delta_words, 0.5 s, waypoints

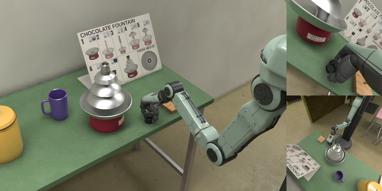R 81 1098 1286, 0 100 -1, -66 0 76, 31, tips 19 21 149, 20 90 150, 8 53 89, -14 48 80. Camera 1128, 3 60 80, 100 -5 0

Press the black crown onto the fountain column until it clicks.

R down 2 tipaway 0 close 24t504537490i506462488m500500496r500500496
